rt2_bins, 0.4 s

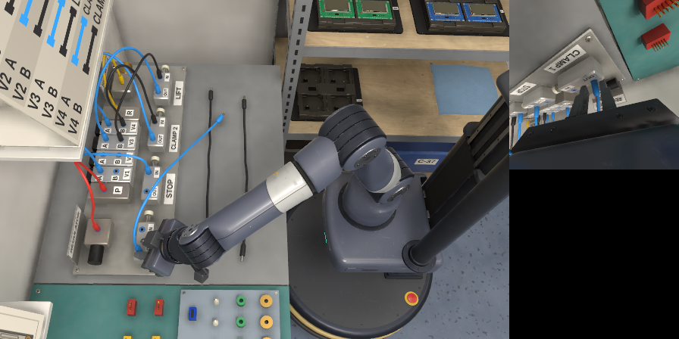R 630 201 68, 63 -21 -74, 32 95 0, 23. Base. Camera 426 545 1073, -4 -48 -88, -100 1 4

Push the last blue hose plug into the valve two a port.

0 94 87 142 143 179 178 201 128 128 128
